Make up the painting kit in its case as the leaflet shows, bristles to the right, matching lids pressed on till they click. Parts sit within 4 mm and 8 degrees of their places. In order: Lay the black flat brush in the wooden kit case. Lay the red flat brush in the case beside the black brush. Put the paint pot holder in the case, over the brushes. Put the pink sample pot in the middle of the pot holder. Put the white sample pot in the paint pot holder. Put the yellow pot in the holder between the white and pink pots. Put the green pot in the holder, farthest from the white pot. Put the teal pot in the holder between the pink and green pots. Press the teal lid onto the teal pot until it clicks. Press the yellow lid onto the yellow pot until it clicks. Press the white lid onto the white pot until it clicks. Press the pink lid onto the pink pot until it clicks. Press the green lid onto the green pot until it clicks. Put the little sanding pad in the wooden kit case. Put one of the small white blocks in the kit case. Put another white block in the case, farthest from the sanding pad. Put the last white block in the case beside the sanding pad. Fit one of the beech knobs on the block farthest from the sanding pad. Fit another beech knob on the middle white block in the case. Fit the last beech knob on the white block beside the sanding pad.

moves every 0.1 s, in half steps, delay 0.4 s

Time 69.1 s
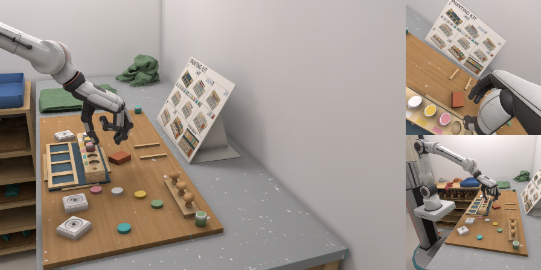C524 R441630522500600501595500532043t521534676i534599678m509599678r486557594l470556584e318528485

R576498423499506499500
R575498425500506497500
R573498426500506497500
R573498426
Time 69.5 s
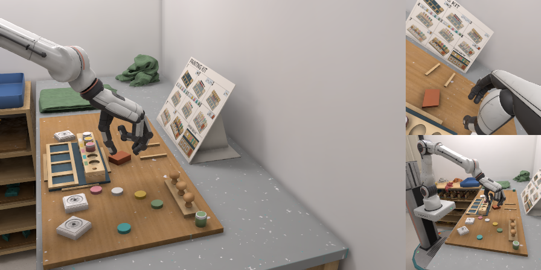C524 R457630505500600501596500528043t521534676i534599678m509599678r486557594l470556584e331531484

R573498426497506497500
R575498425
R575498427500506497500
R575500425500506497500
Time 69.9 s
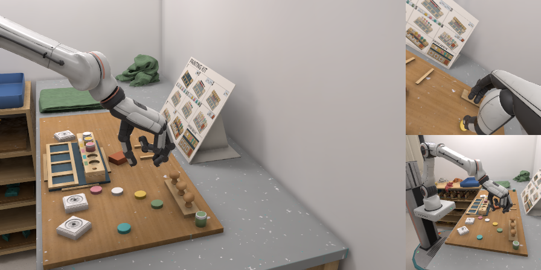C524 R474630489499600501597500525043t521534676i534599678m509599678r486557594l470556584e345537480

R573502426500506497500
R575508427
R572520430499504496500
R563532439
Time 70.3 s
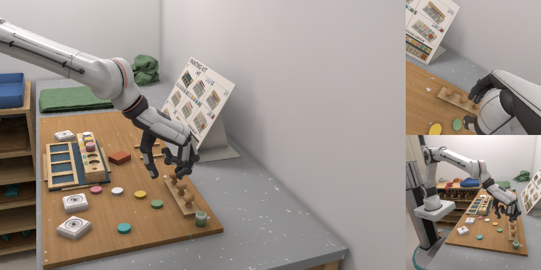C524 R491630472499600501598501521043t521534676i534599678m509599678r486557594l470556584e359547474

R544540457
R524542476500502497500
R509526494
hold
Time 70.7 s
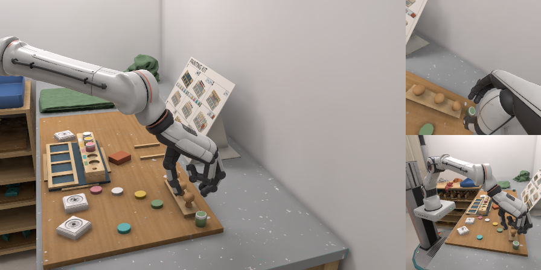C524 R506635457500600501598500519043t521534676i534599678m509599678r486557594l470556584e374564467

R499496501
hold
hold
hold
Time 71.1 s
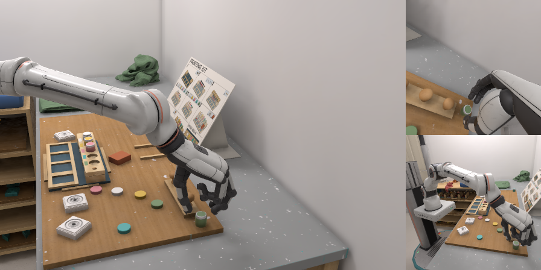C524 R509641454500600501598500518043t521534676i534599678m509599678r486557594l470556584e377569466

hold
R499496504
hold
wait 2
R499512501
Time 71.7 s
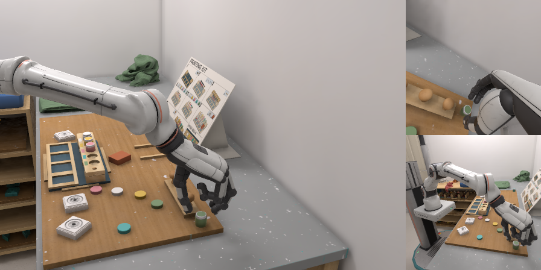C524 R509641454501600501598499518043t521534676i534599678m509599678r486557594l470556584e377569466

R497524503
R497526503
R499518501
R499514501
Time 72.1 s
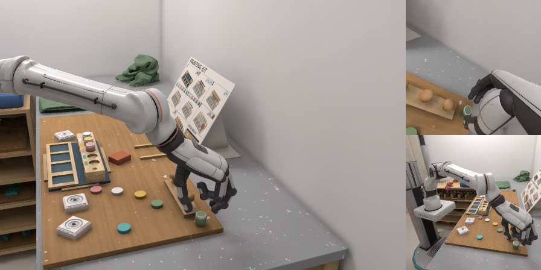C524 R510641454501600501598499518043t521534676i534599678m509599678r486557594l470556584e377569466

R497512500
R497506500
hold
hold
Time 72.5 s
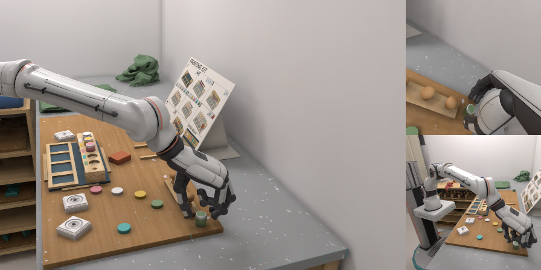C524 R510646455501600501598499518043t521534676i534599678m509599678r486557594l470556584e377570466

Rt500503500i500498500m500497500
Rt500505500i500496500m500495500
Ri500496500
Rt500504500i500496500m500495500
Rt500504500i500496500m500495500
